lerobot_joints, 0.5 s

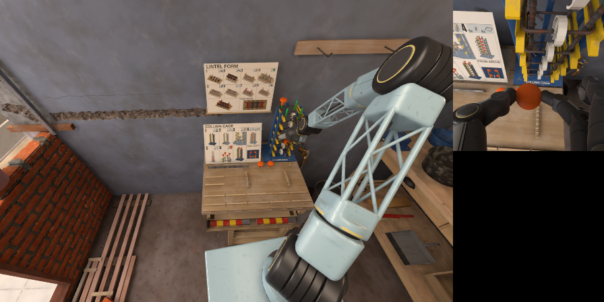R joints 49 43 25 110 -19 1 81, 747 -311 310, 53 -3 -84, -10 -99 -3, 36, tips 0 -30 175, 30 97 176, 0 29 177, -30 95 176. Torso joints 728. Base. Camera 18 190 1079, 67 -11 -74, -16 -99 0
{"j1.pos": 48.6, "j2.pos": 42.7, "j3.pos": 24.7, "j4.pos": 110.5, "j5.pos": -18.8, "j6.pos": 1.1, "j7.pos": 81.0, "grip.pos": 24, "thumb_x.pos": 0.0, "thumb_y.pos": -30.4, "thumb_z.pos": 174.9, "index_x.pos": 30.3, "index_y.pos": 96.8, "index_z.pos": 175.9, "middle_x.pos": 0.0, "middle_y.pos": 28.7, "middle_z.pos": 177.4, "ring_x.pos": -30.3, "ring_y.pos": 95.0, "ring_z.pos": 176.2, "t1.pos": 728.0, "forward.pos": 0.0, "left.pos": 0.0, "turn_left.pos": 0.0}

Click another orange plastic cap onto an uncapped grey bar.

{"j1.pos": 54.6, "j2.pos": 32.7, "j3.pos": 33.4, "j4.pos": 110.1, "j5.pos": -22.5, "j6.pos": 10.8, "j7.pos": 87.5, "grip.pos": 14, "thumb_x.pos": 0.0, "thumb_y.pos": 1.2, "thumb_z.pos": 161.7, "index_x.pos": 30.3, "index_y.pos": 96.4, "index_z.pos": 176.1, "middle_x.pos": 0.0, "middle_y.pos": -20.1, "middle_z.pos": 152.5, "ring_x.pos": -30.3, "ring_y.pos": 95.8, "ring_z.pos": 175.7, "t1.pos": 728.1, "forward.pos": 0.0, "left.pos": 0.0, "turn_left.pos": 0.0}
